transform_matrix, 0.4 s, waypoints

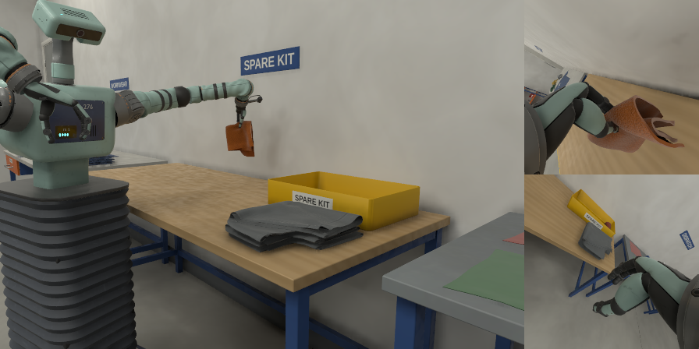R 463 -251 302, 6 7 -100, 64 76 9, 47, tips 13 10 105, 18 69 105, 4 69 105. L 141 815 285, 0 0 -100, 77 -63 0, 0, tips 1 -25 103, 17 -34 102, 4 -41 105. Base. Camera 1234 -700 349, -53 83 -16, 84 54 0
right matrix: -0.765 0.641 0.059 0.463 0.644 0.762 0.066 -0.251 -0.002 0.089 -0.996 0.302; gripper: 0.047; thumb: 0.013 0.010 0.105; index: 0.018 0.069 0.105; middle: 0.004 0.069 0.105
left matrix: 0.634 0.773 0.000 0.141 0.773 -0.634 -0.004 0.815 -0.003 0.002 -1.000 0.285; gripper: 0.000; thumb: 0.001 -0.025 0.103; index: 0.017 -0.034 0.102; middle: 0.004 -0.041 0.105
base: 0.000 0.000 0.000

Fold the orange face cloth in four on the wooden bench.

right matrix: -0.765 0.641 0.059 0.463 0.644 0.762 0.067 -0.251 -0.002 0.089 -0.996 0.302; thumb: 0.013 0.009 0.105
left matrix: 0.497 0.868 -0.004 0.142 0.868 -0.497 0.000 0.815 -0.002 -0.004 -1.000 0.283; thumb: 0.017 -0.060 0.088; index: 0.014 -0.018 0.092; middle: 0.004 -0.028 0.098
